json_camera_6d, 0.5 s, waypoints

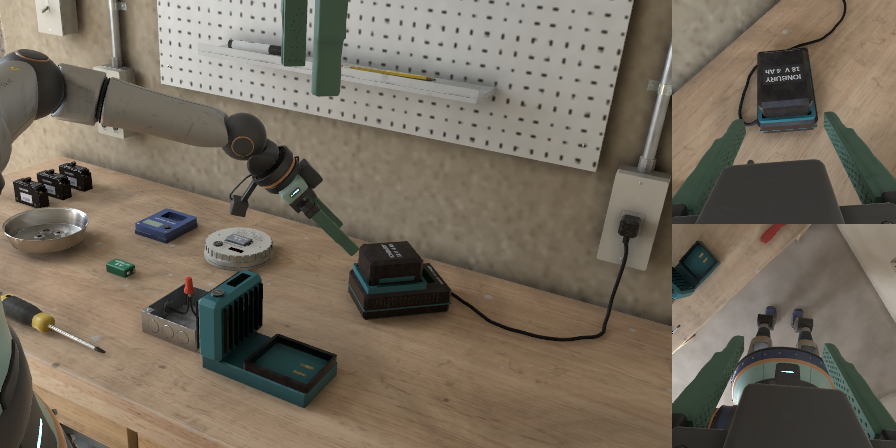R -19 -114 497, -6 91 41, 28 41 -87, 80. L 9 16 1114, 62 62 48, 26 42 -87, 80. Camera 608, 6 -91 -41
{"right": {"position": [-0.019, -0.114, 0.497], "rotation": [0.957, -0.070, 0.282, 0.285, 0.411, -0.866], "gripper": 0.080}, "left": {"position": [0.009, 0.016, 1.114], "rotation": [0.737, -0.669, -0.096, 0.265, 0.416, -0.870], "gripper": 0.080}}

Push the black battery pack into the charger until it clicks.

{"right": {"position": [-0.019, -0.114, 0.497], "rotation": [0.957, -0.070, 0.282, 0.285, 0.411, -0.866], "gripper": 0.080}, "left": {"position": [-0.001, 0.015, 1.110], "rotation": [0.739, -0.667, -0.094, 0.263, 0.415, -0.871], "gripper": 0.080}}
